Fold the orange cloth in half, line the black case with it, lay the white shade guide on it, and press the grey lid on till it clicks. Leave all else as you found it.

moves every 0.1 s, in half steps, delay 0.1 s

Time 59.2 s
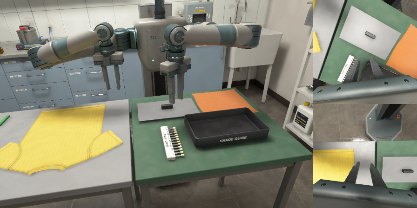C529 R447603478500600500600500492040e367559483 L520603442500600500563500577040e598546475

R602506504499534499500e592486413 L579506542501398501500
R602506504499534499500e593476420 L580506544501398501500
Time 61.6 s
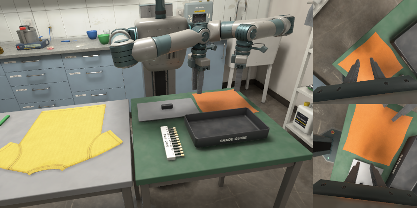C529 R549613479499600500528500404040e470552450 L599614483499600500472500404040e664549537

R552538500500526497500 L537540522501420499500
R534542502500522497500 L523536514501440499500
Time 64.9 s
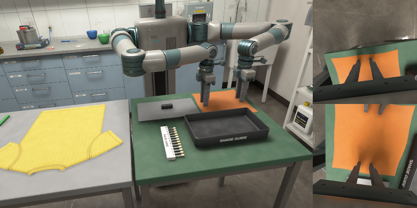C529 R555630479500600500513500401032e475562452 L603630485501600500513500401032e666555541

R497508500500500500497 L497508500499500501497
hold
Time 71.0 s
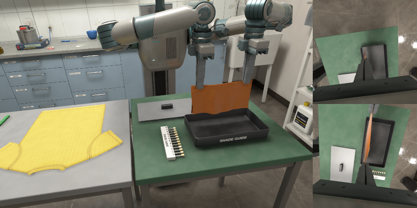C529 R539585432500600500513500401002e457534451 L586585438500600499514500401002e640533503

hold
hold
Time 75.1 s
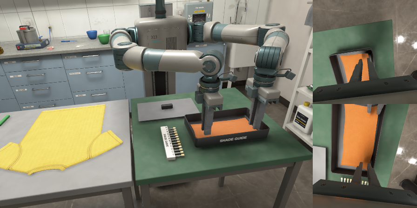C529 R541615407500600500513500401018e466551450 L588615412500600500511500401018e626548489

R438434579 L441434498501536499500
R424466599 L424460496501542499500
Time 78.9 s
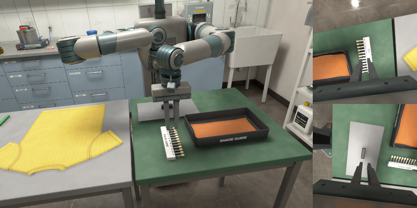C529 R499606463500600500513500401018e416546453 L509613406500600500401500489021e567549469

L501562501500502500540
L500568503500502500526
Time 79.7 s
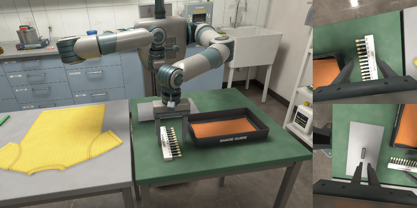C529 R499606463500600500513500401018e416546453 L509630406500600500400500490085e567559469

hold
hold
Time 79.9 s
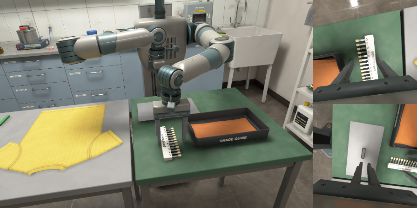C529 R499606463500600500513500401018e416546453 L509630406500600500400500490085e567559469

R501498501500500500528 L504498501500500500476
hold
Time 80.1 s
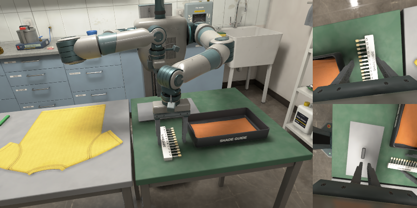C529 R499606463500600500513500401024e416546453 L509630406499600500400499490083e567559469

hold
L503498503
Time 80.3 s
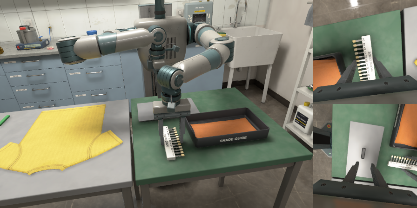C529 R499606463500600500513500401046e415546453 L509630406500600500400499490063e567559469

R504500504 L503482503
R510504507 L503450503500500500496
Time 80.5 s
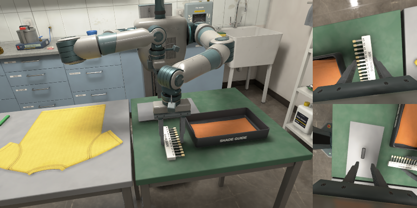C529 R499606463500600500513500401046e416546453 L509630406500600500400500490063e567558469

R516508510 L500422503500508500500
R519510512 L501412504500522500500
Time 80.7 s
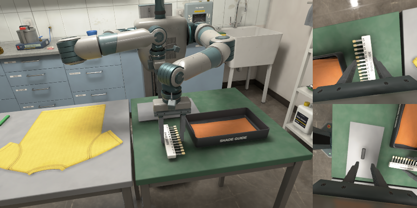C529 R500607463500600500513500401046e417546453 L510624405500600500400500491063e568555469

R520512511 L507416507500536500500
R520512511 L520424508500544500500
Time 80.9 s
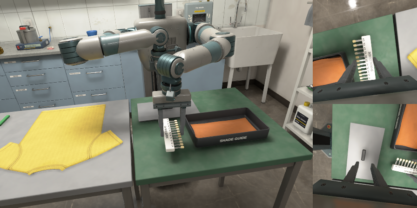C529 R502608464500600500513500401046e418547452 L510615406500600500400500504063e568551469

R519512510499502501500 L534436511500546500500
R520512511 L551454516500548500500
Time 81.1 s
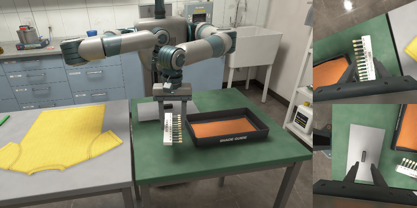C529 R503609465500600500512500401046e420548452 L512611406500600500401500514063e570548469

R520512511 L564470520500548500500
R519510510500500500500 L571484521500548500500
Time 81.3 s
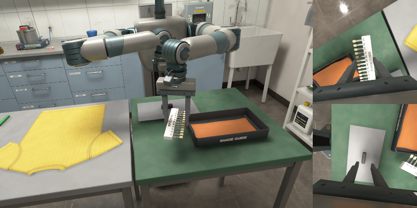C529 R505611465500600500512500401046e422548451 L517608408500600500404500528063e576546470

R519510510 L574492521500548500500
R517510511 L575496523500548500500
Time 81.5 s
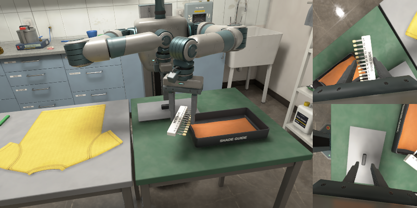C529 R506611466500600500512500401046e424549451 L523608409500600499409500542063e582546471

R514508508 L575498523501548501500
R509504505 L575498523501546501500
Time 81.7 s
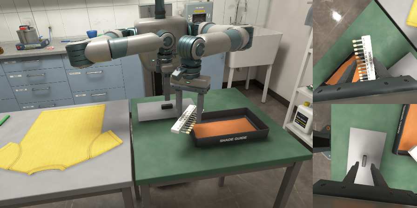C529 R508613467500600500512500401046e425549450 L529608411500600499416500554063e589546472

L575498523501546499500
L573498523501548499500
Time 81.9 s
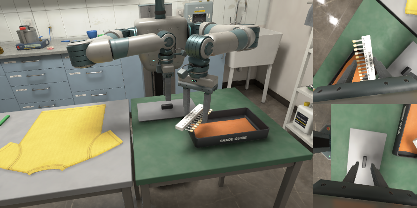C529 R508613467500600500512500401046e426550450 L536608412499600500424500565063e595547474

L573498523500548500500
L573498523500548500500
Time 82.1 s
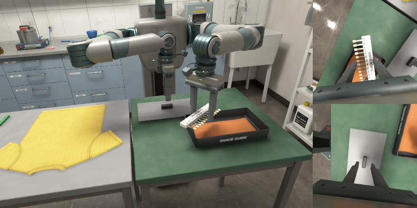C529 R508613467500600500512500401046e426550450 L542608414500600500434500575063e601547475

L575498523500548500500
L575498523500548500500
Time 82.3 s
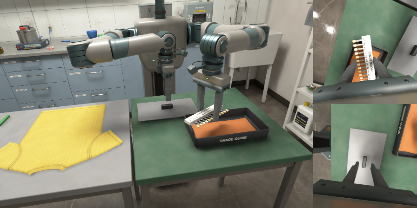C529 R508613467500600500512500401046e426550450 L548608416500600500446500584063e607547478

L574500521500548500500
L571506521500548500500
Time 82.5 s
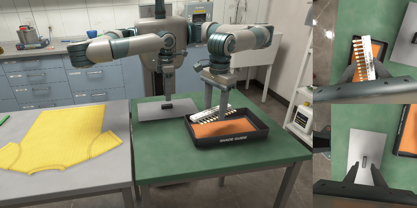C529 R508613467500600500512500401046e426550450 L556608418499600499461500592063e612548480

L561518520501546499500
L547534515501544499500
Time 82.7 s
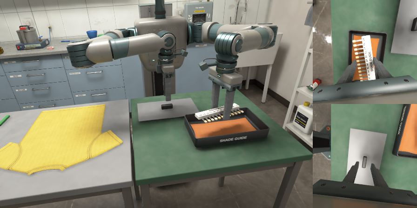C529 R508613467500600500512500401046e425550450 L561610419500600500474500597063e617549483

L529536511501536499500
L514524505
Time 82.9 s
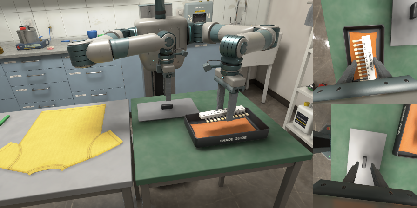C529 R508613467500600500512500401046e425550450 L563613420500600500483500598063e619551484

hold
L500502503500502500500
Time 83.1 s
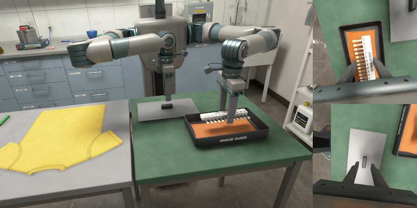C529 R508613467500600500512500401046e426550450 L564614420500600500486500599063e620552484

L500498503
L500498503
hold
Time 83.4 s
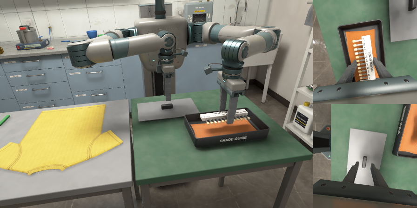C529 R508613467500600500512500401046e426550450 L564614420500600500487500599063e620552484

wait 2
L497496500
hold
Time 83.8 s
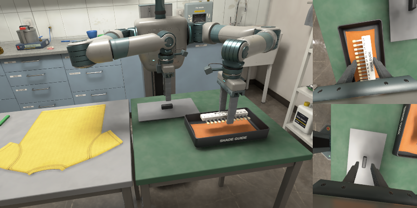C529 R508613467500600500512500401046e426550450 L564614420500600500487500599063e620552484

hold
hold
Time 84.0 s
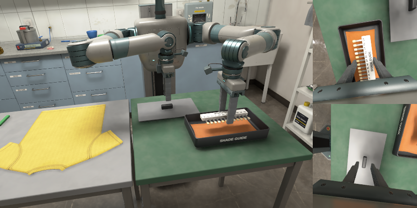C529 R508613467500600500512500401046e426550450 L564614420500600500487500599063e620552484

L500498503
hold
R497502503 L499502504
R497518503 L497516503
R496536501 L496534504
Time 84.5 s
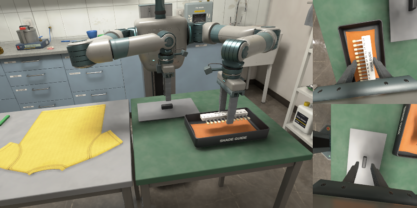C529 R508613467500600500512500401046e425550450 L564615420500600500487500599063e620552484

R496554501 L496550504
R497562503 L496556504
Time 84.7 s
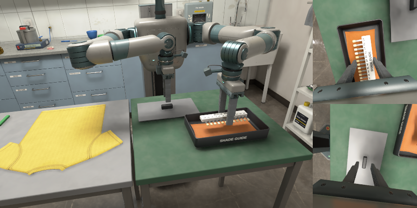C529 R508616467500600500512500401046e425553450 L563618420500600500487500599063e620555484

R499558501 L497552503
R500546503 L499540501
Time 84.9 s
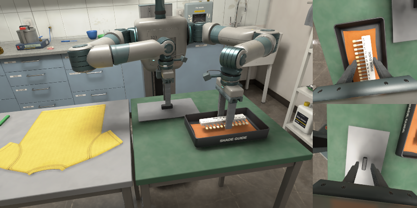C529 R508622467500600500512500401046e425557450 L563623420500600501486499599063e620557484

R500528503 L500524503
R500514503
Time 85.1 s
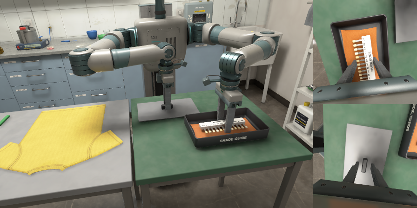C529 R508626467500600500512500401046e425559450 L563627420500600501487499599063e620559484

L500502503
hold
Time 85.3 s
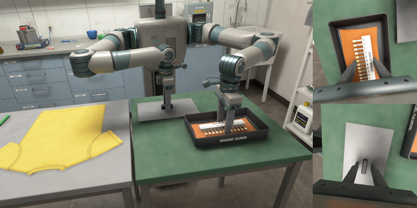C529 R508627467500600500512500401046e425559450 L563627420500600500487500599063e620559484

R499498501
hold
R499498501500500500460 L499498501499500501517
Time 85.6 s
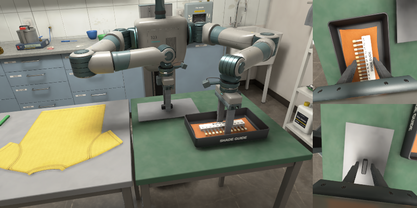C529 R507627467500600500512500401046e425560450 L563627421500600500487500599063e620559484

R500498503500500500460
R500498503500500500462
